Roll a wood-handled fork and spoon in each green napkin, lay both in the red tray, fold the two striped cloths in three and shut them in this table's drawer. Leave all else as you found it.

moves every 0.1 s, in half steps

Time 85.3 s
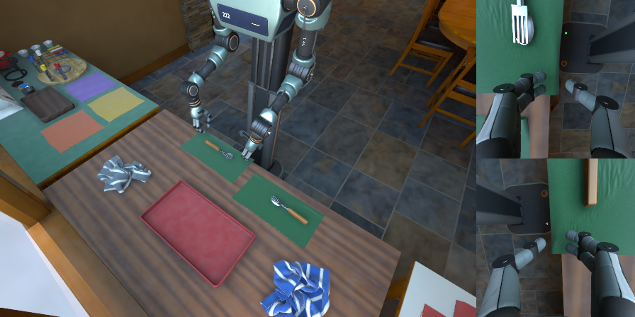C551 R458728485523596487437505422030t500476645i512523647m488523646e490641550 L517728438484597520562494578030t500524646i512477647m488477647e571642485

R481498476 L481500476 B483500500
R480498475 L479498476 B482500500
R480498475 L480498475 B483500500
R479498476 L479498476 B483501500
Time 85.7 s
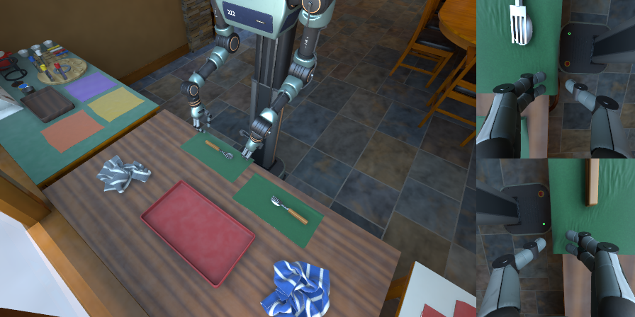C551 R458728486523596487437505422030t500476645i512523647m488523646e490643551 L517728439484597520563495578030t500524646i512477647m488477647e572643485

R479498476 L480500475 B483501501
R479500473 L480500475 B482500501
R480500475 L480498475 B482500500
R479498476 L479498476 B482500500
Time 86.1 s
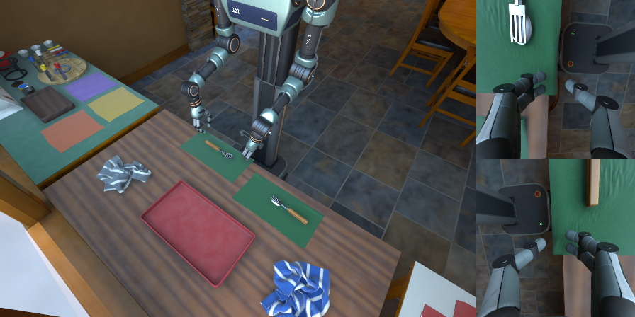C551 R458728486523596487437505422030t500476645i512523647m488523646e490644552 L517728439484597520562494578030t500524646i512477647m488477647e573644486

R480498478 L480498478 B483501500
R483498478 L481498476 B484500500
R483498478 L483500478 B485500500
R483498478 L483498478 B485500500
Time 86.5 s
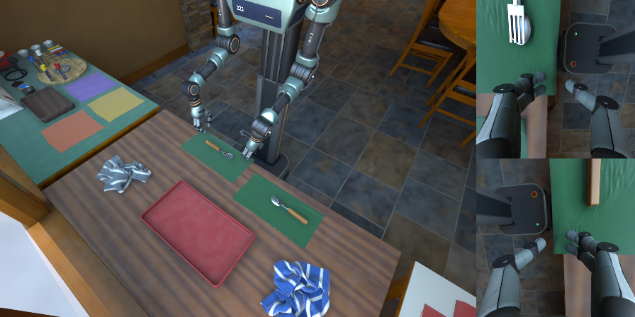C551 R459728486523596487437505422030t500476645i512523647m488523646e491645553 L517728439484597520562494578030t500524646i512477647m488477647e574645486

R482500481 L484498480 B486501501
R485498481 L486498483 B487501500
R488498484 L488498484 B488500500
R488498484 L488498484 B488500500
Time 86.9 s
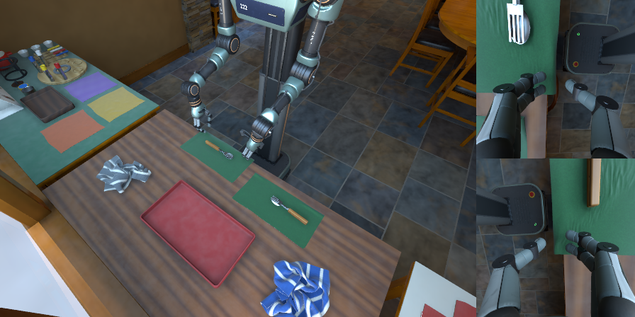C551 R459728486523596487437505422030t500476645i512523647m488523646e491645553 L518728439484597520562494578030t500524646i512477647m488477647e574645486

R489498489 L489498486 B489500501
R489498489 L490498490 B491500500
R493498491 L493498491 B493500500
R494498492 L494498492 B494500500
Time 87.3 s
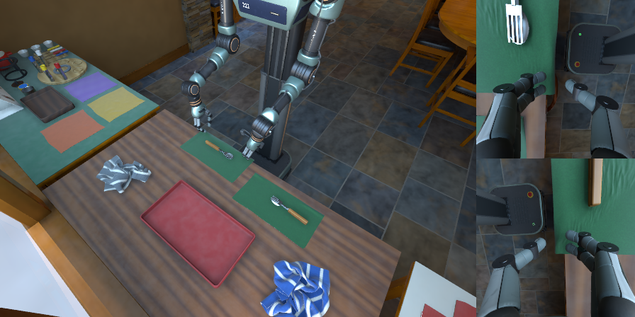C551 R459728486523596487437505422030t500476645i512523647m488523646e491645554 L518728440484597520562494578030t500524646i512477647m488477647e575645486

R495500494 L494500492 B495500500
R498500497 B496500500
R499498498 L499498498
hold
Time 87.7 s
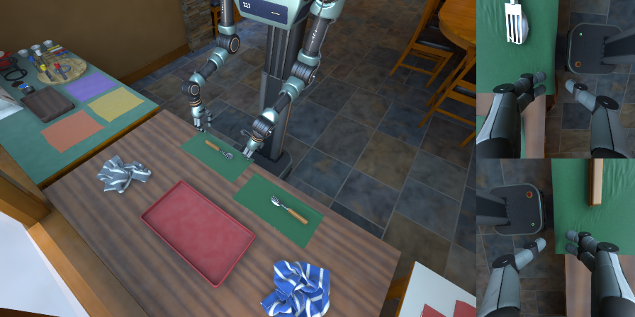C551 R459728486523596487437505422030t500476645i512523647m488523646e491645554 L518728440484597520562494578030t500524646i512477647m488477647e575645486

hold
hold
hold
R501496502 L501496502
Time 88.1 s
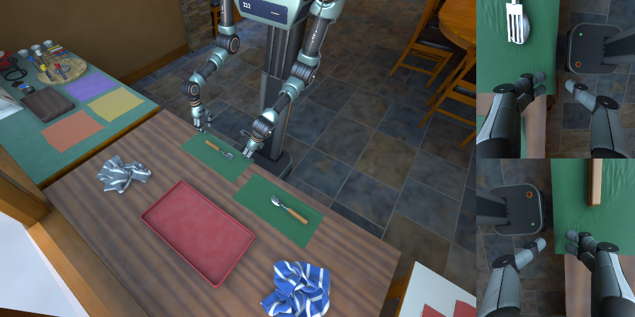C551 R459728486523596487437505422030t500476645i512523647m488523646e491645554 L518728439484597520562494578030t500524646i512477647m488477647e575645486

Re502512503 Le501512504
Re507524505 Le502524506
Re507532505 Le503532508
Re507532505 Le503532508
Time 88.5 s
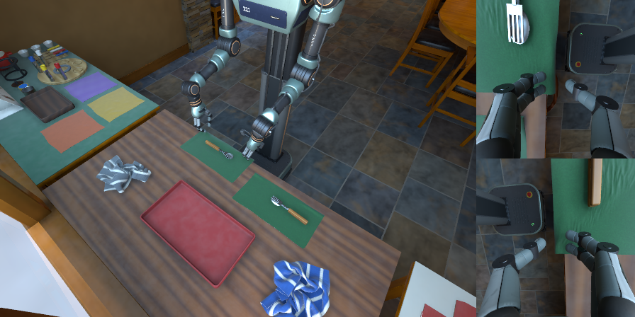C551 R459728486523596487437505422030t500476645i512523647m488523646e492649555 L518728440484597520562495578030t500524646i512477647m488477647e576649487

Re507536505 Le502536509
Re507540505 Le502540509
Re508544504 Le502544509
Re507544502 Le501544507
